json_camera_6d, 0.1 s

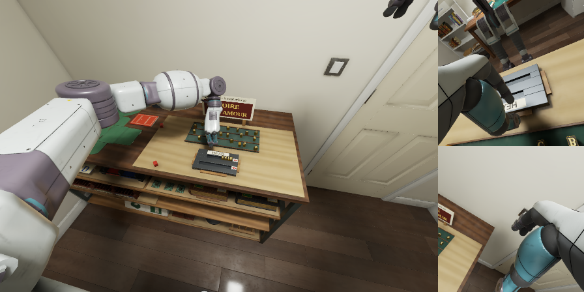R 395 -269 307, 0 68 74, 20 -72 66, 119, tips 21 -14 152, 30 130 154, 6 130 155. L -37 -23 761, -1 68 73, -6 -73 68, 10, tips 21 -37 153, 23 -80 155, 9 -55 93. Base. Head 12 47. Camera 626, 0 -68 -74
{"right": {"position": [0.395, -0.269, 0.307], "rotation": [-0.980, -0.148, 0.134, 0.200, -0.721, 0.663], "gripper": 0.119, "thumb": [0.021, -0.014, 0.152], "index": [0.030, 0.130, 0.154], "middle": [0.006, 0.130, 0.155]}, "left": {"position": [-0.037, -0.023, 0.761], "rotation": [-0.998, 0.037, -0.043, -0.056, -0.731, 0.680], "gripper": 0.010, "thumb": [0.021, -0.037, 0.153], "index": [0.023, -0.080, 0.155], "middle": [0.009, -0.055, 0.093]}, "base": [0.000, 0.000, 0.000], "head": [0.203, 0.826]}

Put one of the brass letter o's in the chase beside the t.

{"right": {"position": [0.396, -0.269, 0.307], "rotation": [-0.980, -0.148, 0.134, 0.200, -0.721, 0.663], "gripper": 0.119, "thumb": [0.021, -0.014, 0.152], "index": [0.030, 0.130, 0.154], "middle": [0.006, 0.130, 0.155]}, "left": {"position": [-0.068, -0.051, 0.787], "rotation": [-0.990, 0.101, -0.101, -0.143, -0.731, 0.668], "gripper": 0.011, "thumb": [0.021, -0.037, 0.153], "index": [0.023, -0.079, 0.155], "middle": [0.009, -0.055, 0.093]}, "base": [0.000, 0.000, 0.000], "head": [0.203, 0.826]}
